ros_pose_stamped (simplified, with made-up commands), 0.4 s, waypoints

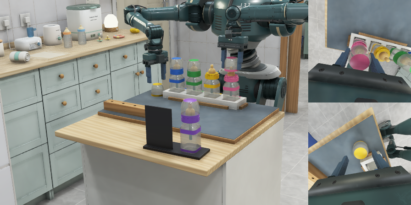R 394 -237 895, 0 1 -100, -96 27 0, 71. L 377 123 984, 10 0 -99, -1 -100 0, 57. Base. Camera 2009 924 1401, -77 -56 -30, -58 81 -4
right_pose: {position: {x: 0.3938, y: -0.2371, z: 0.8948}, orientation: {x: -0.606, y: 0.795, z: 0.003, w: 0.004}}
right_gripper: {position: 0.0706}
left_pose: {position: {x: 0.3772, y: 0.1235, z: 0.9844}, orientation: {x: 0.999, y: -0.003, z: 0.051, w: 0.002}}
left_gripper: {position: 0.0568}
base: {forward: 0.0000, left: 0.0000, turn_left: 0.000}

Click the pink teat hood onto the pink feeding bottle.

right_pose: {position: {x: 0.3943, y: -0.2374, z: 0.8949}, orientation: {x: -0.605, y: 0.796, z: 0.002, w: 0.005}}
left_pose: {position: {x: 0.3776, y: 0.1242, z: 0.9810}, orientation: {x: 0.999, y: -0.003, z: 0.051, w: 0.002}}
left_gripper: {position: 0.0468}
base: {forward: 0.0001, left: 0.0001, turn_left: 0.000}
